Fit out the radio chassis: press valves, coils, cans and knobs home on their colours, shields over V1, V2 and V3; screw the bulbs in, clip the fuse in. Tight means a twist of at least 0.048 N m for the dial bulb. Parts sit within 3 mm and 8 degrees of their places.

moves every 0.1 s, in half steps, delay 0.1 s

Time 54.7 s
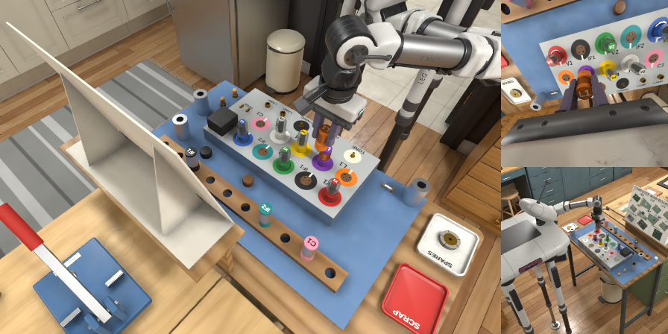C553 R543633364499600500425499566025e628595387

R578554477
R556570483
R530562491
R511542496
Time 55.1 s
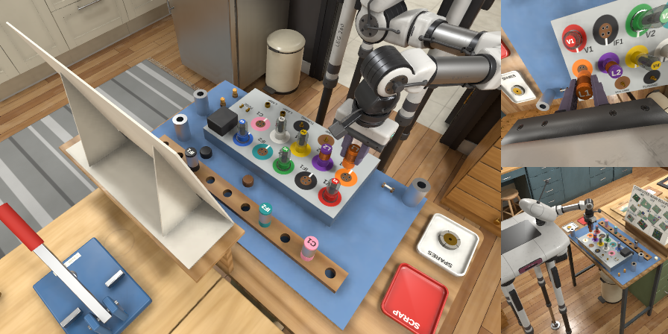C553 R556645361499600500425499566025e638602391

R502520501
hold
R500500500
hold
R500502500
R498512499
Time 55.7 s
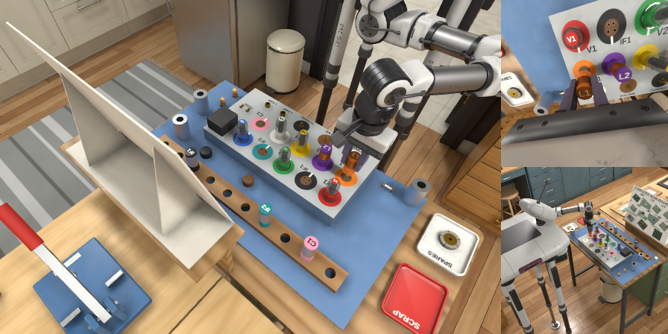C553 R556648361500600500425500566025e639603391

R500522497
R501526498498500499500
R500526500
R500524500
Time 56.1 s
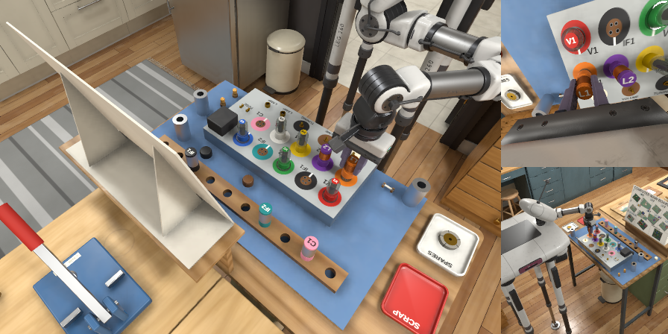C553 R556652360500600499425500566025e639605391

R500526500
R500522500
R500526500
R500526497
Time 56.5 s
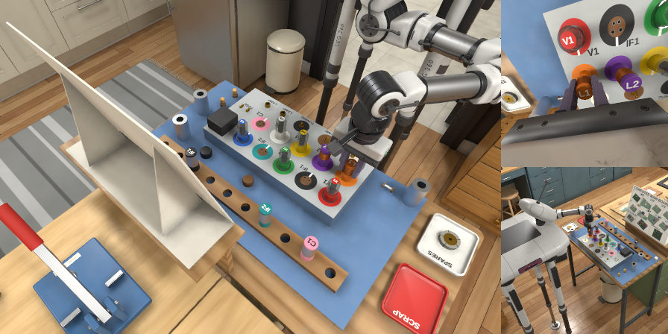C553 R556654361499600498425501566025e640607391

hold
hold
R500514497
R500502500503500500517
R500500500
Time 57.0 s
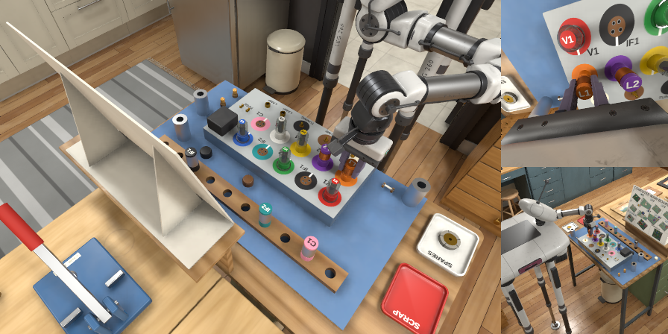C553 R556654361499600498425500566025e640607391

hold
hold
hold
hold
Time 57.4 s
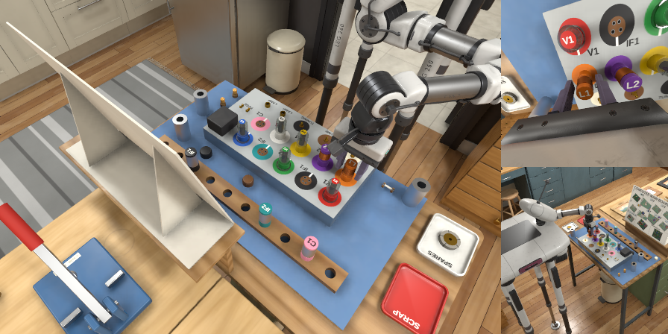C553 R556654361499600499425500566042e640607391

R500498500
hold
hold
hold
R500484500
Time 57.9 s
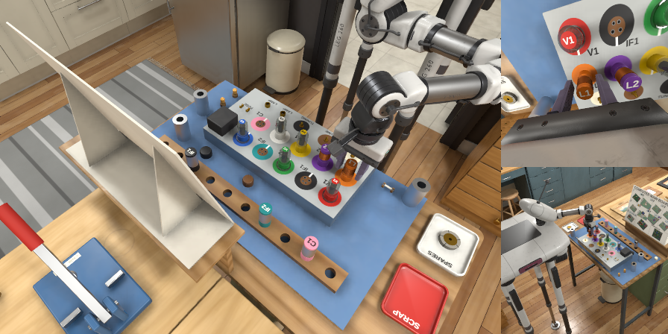C553 R556654361500600499425500566042e640607391

R498464496
R489442481500498500500
R478432463500496500500
R464450439498494499500
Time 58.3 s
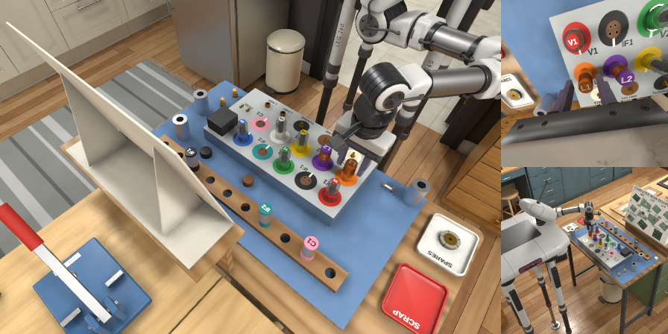C553 R556647359499600499425500566042e638603391

R450476421500492500500
R444502409500490500500
R444516406500488500500
R446526407497490500500
